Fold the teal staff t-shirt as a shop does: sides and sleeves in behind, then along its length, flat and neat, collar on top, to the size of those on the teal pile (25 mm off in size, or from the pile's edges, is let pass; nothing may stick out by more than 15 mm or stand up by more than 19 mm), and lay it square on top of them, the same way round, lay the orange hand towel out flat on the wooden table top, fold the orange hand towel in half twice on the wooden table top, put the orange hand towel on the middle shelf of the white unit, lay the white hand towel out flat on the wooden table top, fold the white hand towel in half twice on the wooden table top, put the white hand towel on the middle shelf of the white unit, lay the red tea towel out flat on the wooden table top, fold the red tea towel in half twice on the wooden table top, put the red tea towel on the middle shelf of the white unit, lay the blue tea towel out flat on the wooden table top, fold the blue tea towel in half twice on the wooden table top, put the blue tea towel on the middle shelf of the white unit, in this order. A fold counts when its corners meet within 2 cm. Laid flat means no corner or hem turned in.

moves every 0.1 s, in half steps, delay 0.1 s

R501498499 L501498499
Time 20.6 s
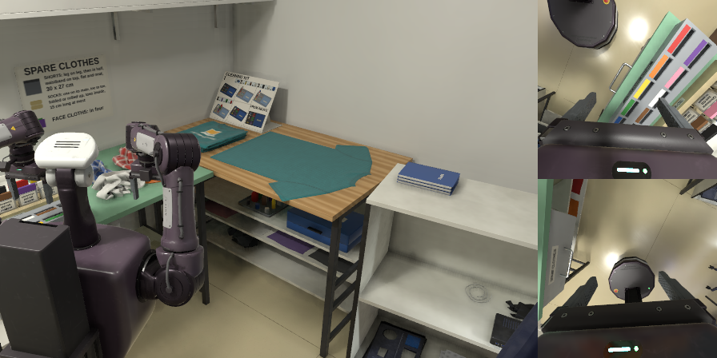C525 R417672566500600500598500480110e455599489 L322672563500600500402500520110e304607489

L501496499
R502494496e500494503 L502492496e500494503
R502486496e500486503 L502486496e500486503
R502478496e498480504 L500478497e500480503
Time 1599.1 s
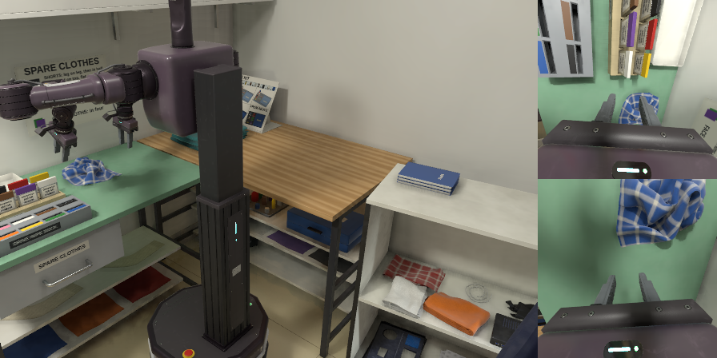C525 R350687709491599507418488556041e419592734 L316665634467591526429458556041e339585543

R473556470493494493500e458534452
R473556470493494493500
R476554473495494494500
R480544478496496496500
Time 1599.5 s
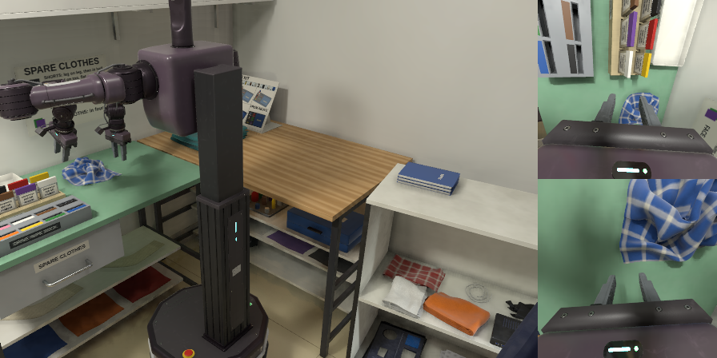C525 R343701702497600502414497552041e410599723 L315665634467591526429458556041e339585543

R488530484497498497500
R496514493499498499500
R501502499
hold
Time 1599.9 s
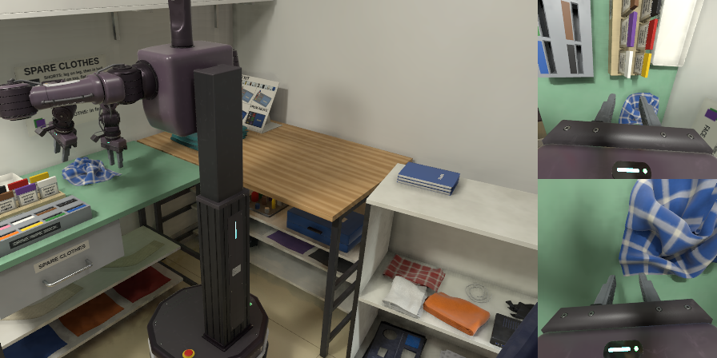C525 R342704701499600501414498551041e407602718 L316665634467591526429458556041e339585543

hold
hold
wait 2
R506498500
hold
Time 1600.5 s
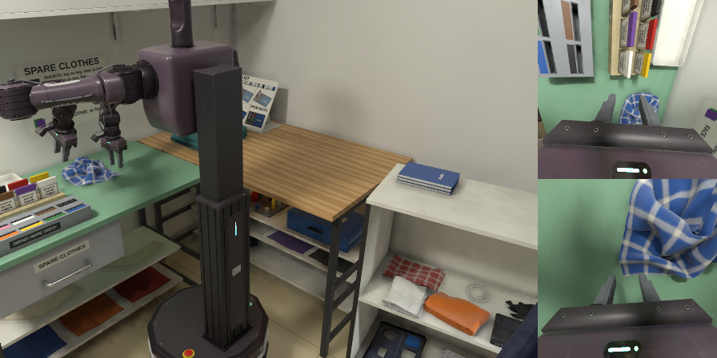C525 R342704701499600501414498551041e408602719 L316665634467591527429458556041e339585543

hold
hold
R503508500
R503518500500498500500
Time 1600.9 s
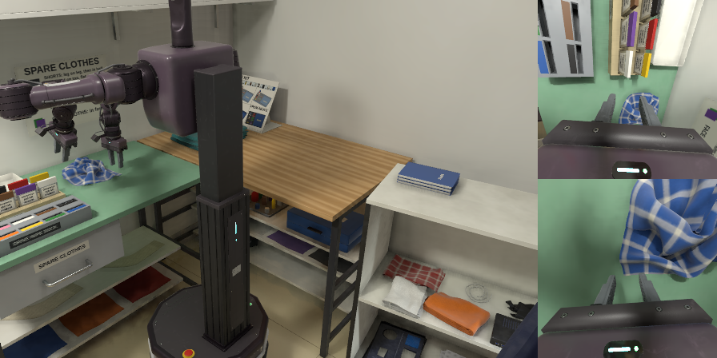C525 R342704701498600501414498551041e408603718 L316665634467591526429458556041e339585543

R504530502500494500500
R503534503500494500500
R503530500500494500500
R503522500
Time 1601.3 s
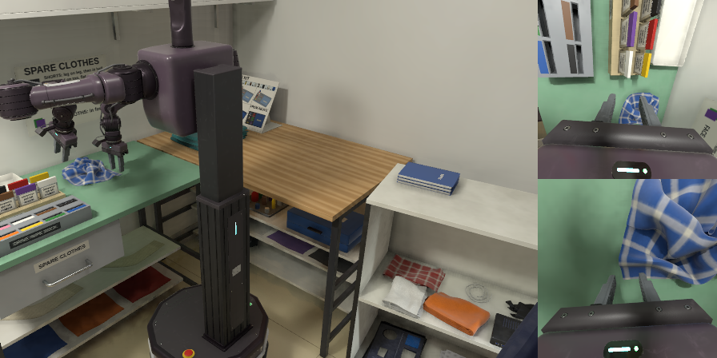C525 R342711701499600501412499547041e407606715 L316665634467591526429458556041e339585543

R503516500501498501500
R503512500
R503506500
R503502500
